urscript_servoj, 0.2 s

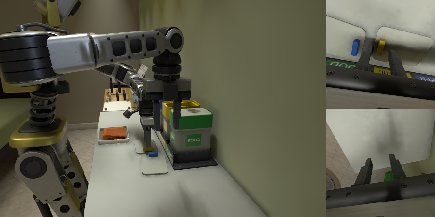R joints 100 87 -94 112 -87 95 -61, 353 -415 252, 0 0 -100, 100 -7 0, 38. L joints 65 4 -93 85 66 -83 80, 372 -57 50, 0 0 -100, 6 100 0, 38. Torso joints 453. Base. Camera 194 -959 457, 25 93 -27, 96 -26 0
servoj([1.7511, 1.5216, -1.6417, 1.9560, -1.5225, 1.6656, -1.0693]) # right
rq_move(167) # right
servoj([1.1385, 0.0699, -1.6277, 1.4846, 1.1480, -1.4566, 1.3963]) # left
rq_move(167) # left
set_torso([0.453])
set_base([0.000, 0.000, 0.0000])

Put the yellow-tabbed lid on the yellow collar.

servoj([1.1012, 0.0606, -1.6487, 1.4393, 1.1155, -1.4167, 1.3768]) # left
